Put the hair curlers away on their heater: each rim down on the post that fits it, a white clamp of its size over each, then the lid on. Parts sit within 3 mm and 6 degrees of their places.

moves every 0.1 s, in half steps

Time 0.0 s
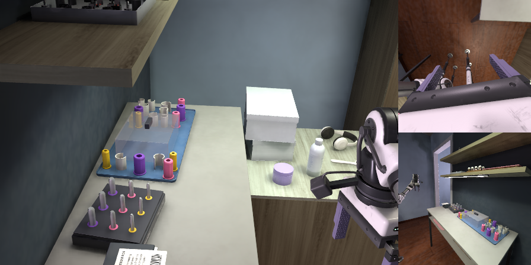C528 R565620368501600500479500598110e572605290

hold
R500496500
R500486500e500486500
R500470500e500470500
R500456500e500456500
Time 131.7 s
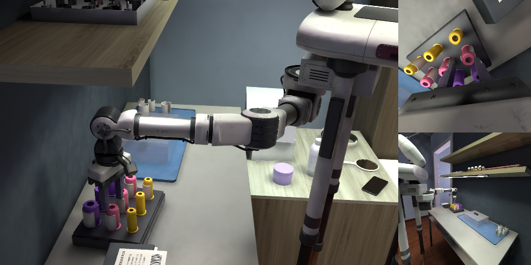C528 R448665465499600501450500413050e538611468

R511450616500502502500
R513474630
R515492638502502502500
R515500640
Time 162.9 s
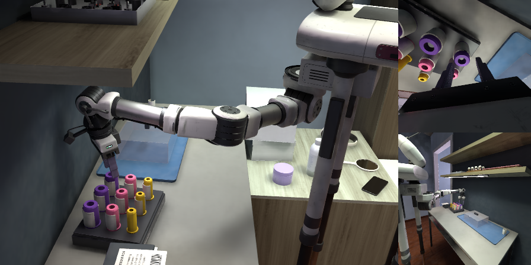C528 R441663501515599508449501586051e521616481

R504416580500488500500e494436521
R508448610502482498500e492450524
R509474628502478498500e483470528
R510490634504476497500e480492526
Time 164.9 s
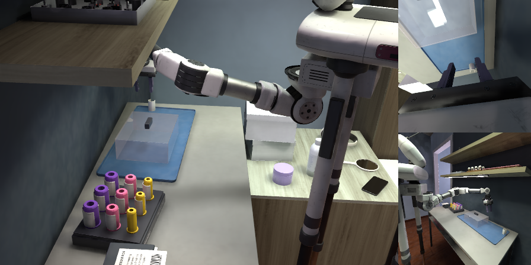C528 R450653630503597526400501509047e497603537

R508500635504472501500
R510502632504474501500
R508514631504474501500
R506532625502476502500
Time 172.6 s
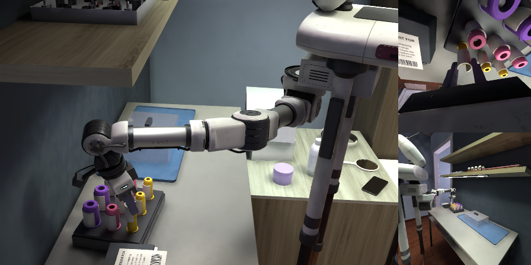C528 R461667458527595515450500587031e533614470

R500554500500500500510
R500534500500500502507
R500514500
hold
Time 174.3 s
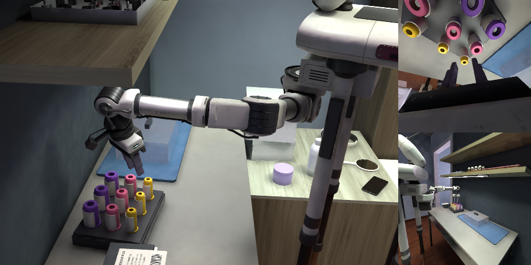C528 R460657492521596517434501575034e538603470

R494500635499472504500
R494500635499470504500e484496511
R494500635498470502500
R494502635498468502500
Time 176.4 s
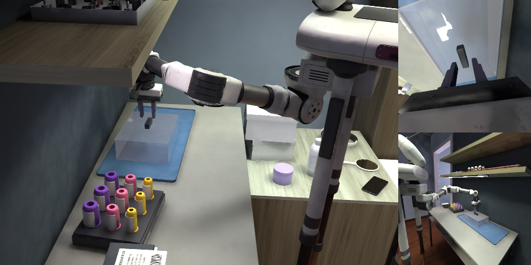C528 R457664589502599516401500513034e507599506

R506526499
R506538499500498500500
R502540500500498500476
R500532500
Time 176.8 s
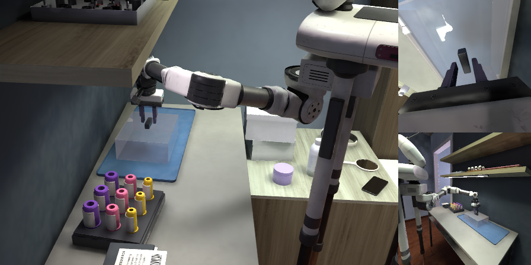C528 R458670589502599516401500512034e507601505

R500522500
hold
hold
hold
hold
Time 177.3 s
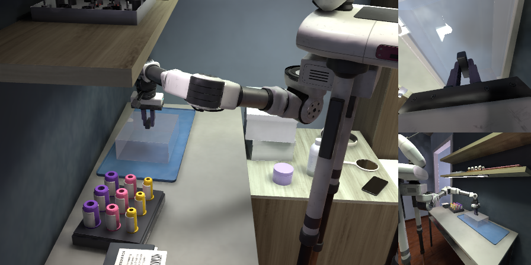C528 R458672589502599516401500512017e506603505

R500474500
R500440500
R500394502
R501372496e511466502
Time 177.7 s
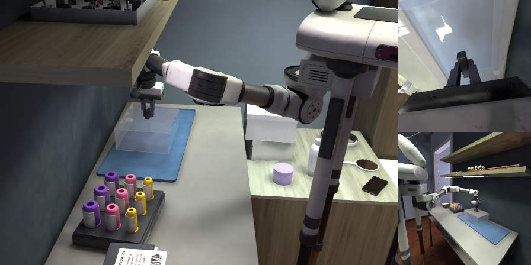C528 R458659589502599516401500512017e508598506

R499372472e516474487
R497394442500502500500e520494466
R493432404e530510442
R492464377500502500500e540518428
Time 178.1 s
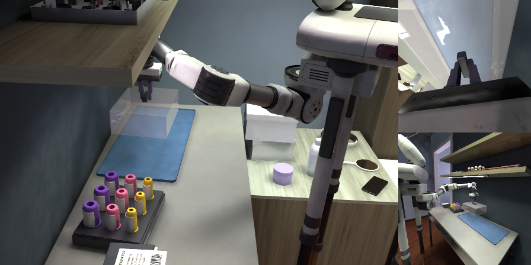C528 R457641576502599516401500513017e512596500

R491486361500502500500
R493492359
R491494359500502500500
R491494359498502498500e551506444
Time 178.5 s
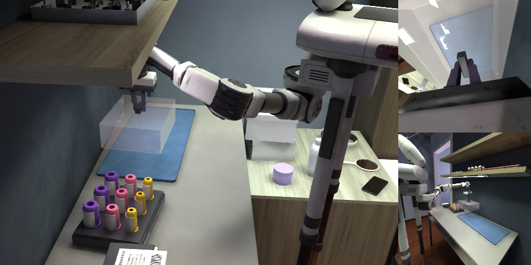C528 R455639548502599516401500515017e522599485

R491494361498504498500e554496452
R491496361e549496458
R491494361500502500500e542504464
R491494359500502500500e537508469
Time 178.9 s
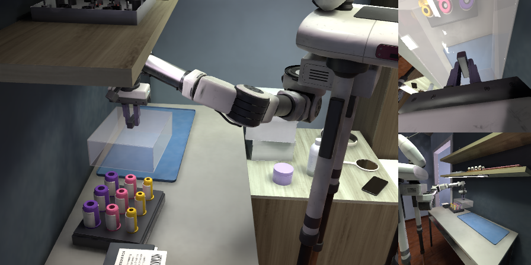C528 R453638520503599516401500517017e531599476

R491494359500504500500
R491496361
R491498361
R492500365498502500500
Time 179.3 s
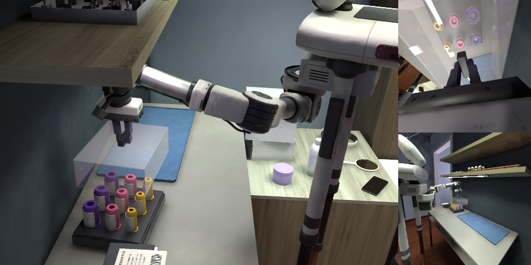C528 R452638492503599516402500519017e536602472

R492508390
R494514424
R497512462
R499502486
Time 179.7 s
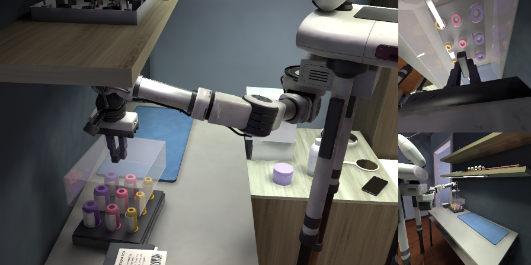C528 R451641478503599515402500520017e537603471

hold
hold
hold
R496518501502500500500
R494536499502498498500
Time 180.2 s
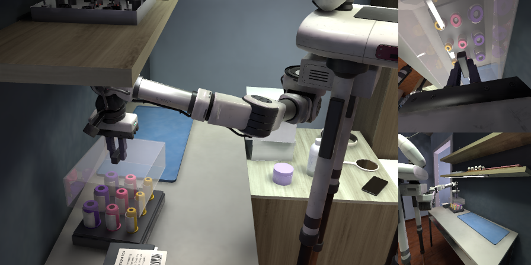C528 R450643478503599516402500520017e537604471

R495552497
R498554498
R502558500
R500560500
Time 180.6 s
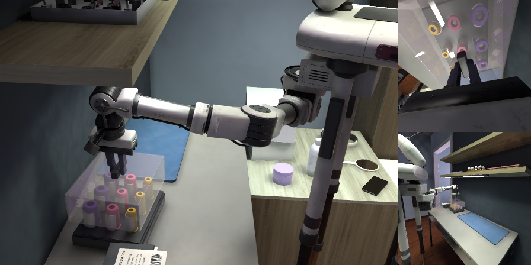C528 R450654478504599516402501519017e537609469

R500552500
R500538500
R502524500
R502516500
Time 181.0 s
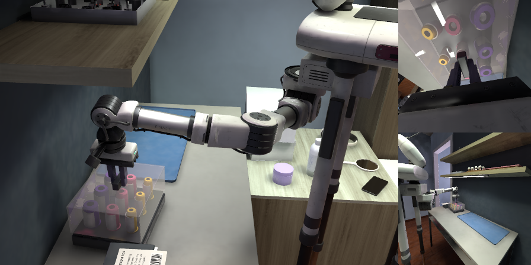C528 R450662478504599516402501519017e537614468

R500514500
R500512500
R500510500
R500506500
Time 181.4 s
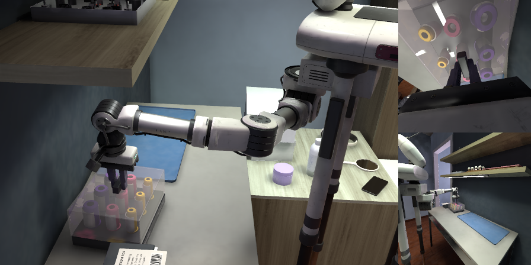C528 R450664478504599516402501519017e538615467

hold
R500504500
hold
hold
R500506500500500500512
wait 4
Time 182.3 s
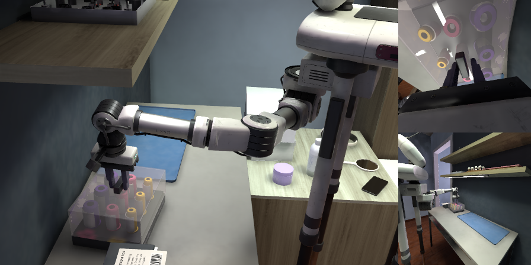C528 R450665478503599516402500519029e538616467

hold
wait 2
R502478500
R503448506
R509418529
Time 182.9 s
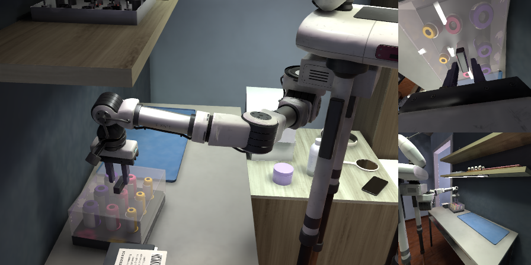C528 R450658479503599516402500519029e538613468

R519416560
R529440592
R534472610
R532494600
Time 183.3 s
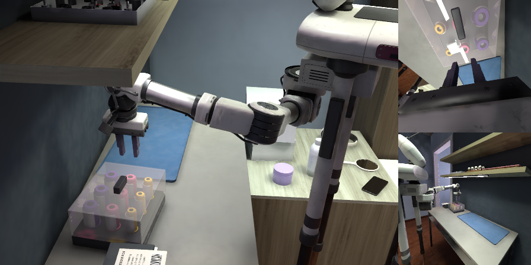C528 R456648497503599515402500519029e540607468

R524500575
R513502540
R505500515
R500500502
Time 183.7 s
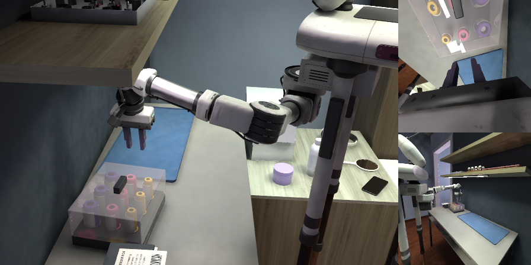C528 R458648504503599516402500519029e541606467

R500500500
hold
hold
hold
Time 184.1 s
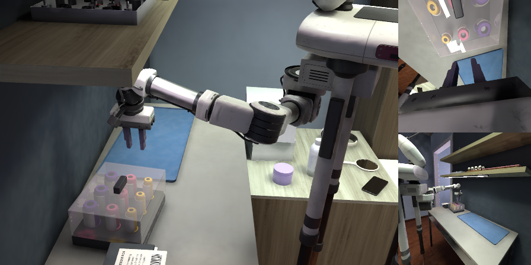C528 R458648504504599516402500519029e541606467

hold
hold
hold
hold
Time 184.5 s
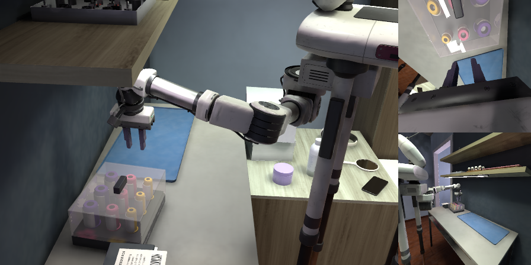C528 R458648504504599516402500519029e541606467

done
